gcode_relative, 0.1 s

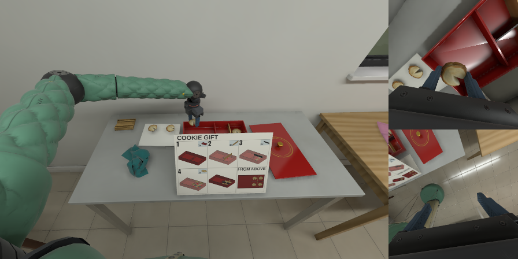R 415 -596 1386, 0 0 -100, 0 -100 0, 110. L 812 114 928, -1 0 -100, -69 -72 1, 54. Base. Head 9 46. Camera 140 9 1567, 69 11 -72, 15 -99 0

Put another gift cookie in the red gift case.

T2 G91 G1 X5.9 Y-23.1 Z1.0 A0.2 B-0.2 C0.5 S51.8
